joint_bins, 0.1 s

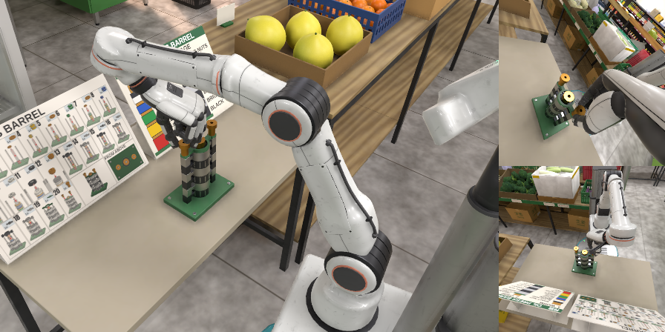R joints 4 25 71 -85 154 80, 549 -118 233, 0 0 -100, -89 -46 0, 11, tips 22 44 176, 22 89 178, 10 64 89, -15 61 80, -31 59 72. Torso joints 406. Base. Camera 73 635 959, 27 -69 -67, -91 -41 6

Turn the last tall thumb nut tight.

128 128 128 127 129 128 23 128 127 128 128 129 128 128 128 128 128 128 128 128 128 128 128 128 128 128
